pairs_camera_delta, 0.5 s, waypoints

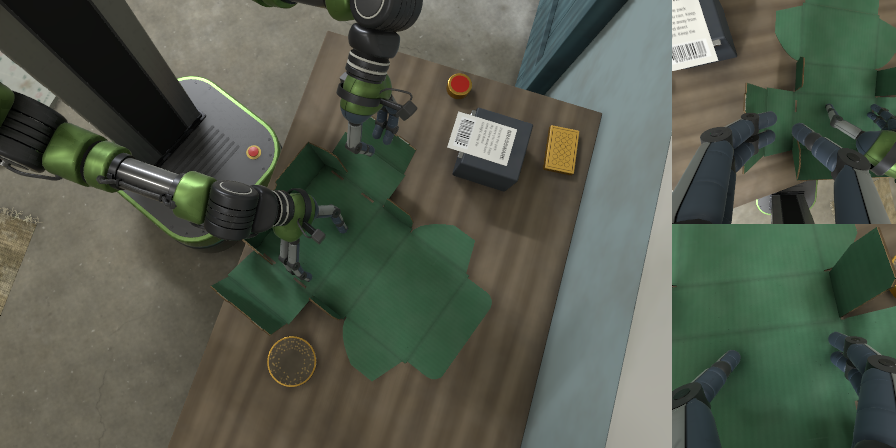R -26 49 918, 40 55 74, -65 74 -20, 98, tips 0 -58 145, 12 56 147, -12 59 145. L 67 -140 815, 20 47 86, -64 73 -24, 17, tips 0 17 145, 12 -16 147, -12 -16 147. Base. Camera 929, -1 -21 -98

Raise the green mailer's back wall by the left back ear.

R: position x=-2 y=+3 z=+13 rotation rx=+0.0 ry=-1.3 rz=+0.3 grip=-1 thumb thumb_x=+0 thumb_y=+0 thumb_z=+0 index index_x=+0 index_y=+0 index_z=+0 middle middle_x=+0 middle_y=-2 middle_z=+1 | L: position x=+59 y=+101 z=+1 rotation rx=+7.5 ry=-6.8 rz=+0.9 grip=+12 thumb thumb_x=+0 thumb_y=+6 thumb_z=+0 index index_x=+0 index_y=-6 index_z=+0 middle middle_x=+0 middle_y=-6 middle_z=+0 | base forward=+0 left=+0 turn_left=+0.0
